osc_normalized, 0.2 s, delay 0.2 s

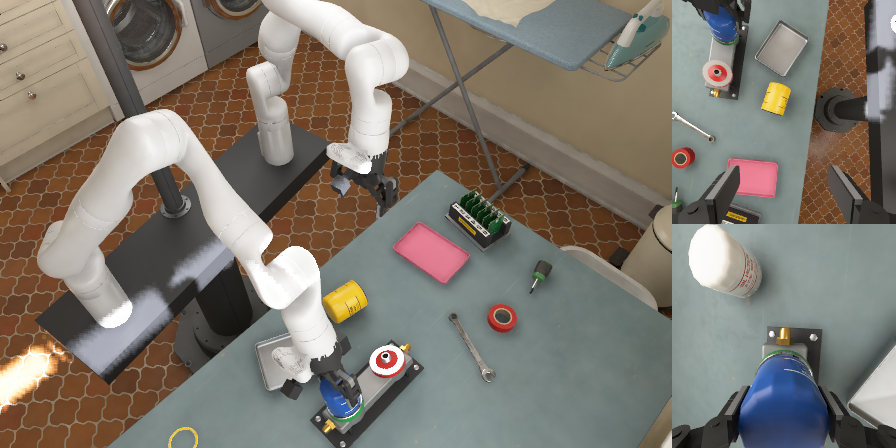R 687 -221 923, 33 -6 -94, -93 13 -34, 68. L 540 77 1094, 1 -16 -99, -100 3 -1, 85. Camera 943 -514 1960, -38 47 -80, 81 58 -4

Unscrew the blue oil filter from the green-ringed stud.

[-0.001, 0.002, 0.002, -0.118, 0.018, 0.345, -0.35, 0.000, 0.000, 0.000, 0.000, 0.000, 0.000, -1.00]
